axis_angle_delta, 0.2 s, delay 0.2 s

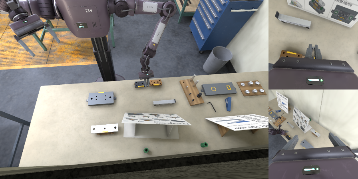R 451 -126 1477, 57 49 -65, 69 -72 6, 110. L 391 392 959, 52 10 -85, 16 -99 -2, 9. Base. Camera 938 216 1922, -47 6 -88, 9 100 2

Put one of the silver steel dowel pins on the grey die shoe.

right position: 0.0 0.0 0.0; rotation: 0.70 -0.72 0.03 0.1
left position: 1.4 -10.4 0.2; rotation: -0.17 -0.01 -0.98 18.2; gripper: 0.0
base: 0.0 0.0 0.0
